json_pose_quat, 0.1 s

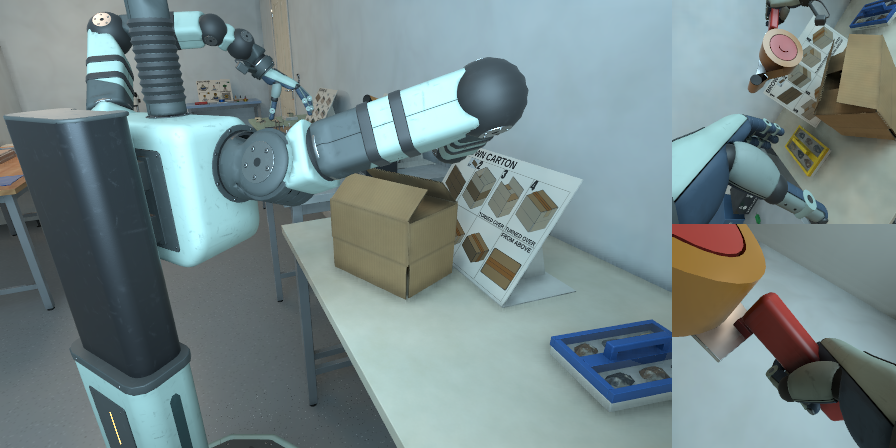R 578 -353 1195, 94 -21 -28, 33 21 92, 0, tips 30 52 87, 16 27 67, 4 27 62, -8 26 63. L 465 69 1160, 4 -5 -100, -61 79 -6, 81, tips 13 10 103, 18 -89 104, 3 -89 105, -11 -90 102. Base. Camera -372 -603 1282, 77 51 -38, 53 -85 -5
{"right": {"position": [0.578, -0.353, 1.195], "rotation": [0.515, 0.548, 0.584, 0.305], "gripper": 0.000, "thumb": [0.030, 0.052, 0.087], "index": [0.016, 0.027, 0.067], "middle": [0.004, 0.027, 0.062], "ring": [-0.008, 0.026, 0.063]}, "left": {"position": [0.465, 0.069, 1.160], "rotation": [0.011, -0.325, 0.945, -0.029], "gripper": 0.081, "thumb": [0.013, 0.010, 0.103], "index": [0.018, -0.089, 0.104], "middle": [0.003, -0.089, 0.105], "ring": [-0.011, -0.090, 0.102]}, "base": [0.000, 0.000, 0.000]}

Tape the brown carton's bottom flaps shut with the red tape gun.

{"right": {"position": [0.567, -0.364, 1.203], "rotation": [0.525, 0.537, 0.585, 0.306], "thumb": [0.028, 0.054, 0.085], "index": [0.017, 0.036, 0.042], "middle": [0.005, 0.041, 0.051], "ring": [-0.008, 0.036, 0.038]}, "left": {"position": [0.468, 0.055, 1.157], "rotation": [0.012, -0.325, 0.945, -0.031], "thumb": [0.013, 0.011, 0.104], "ring": [-0.011, -0.091, 0.102]}}
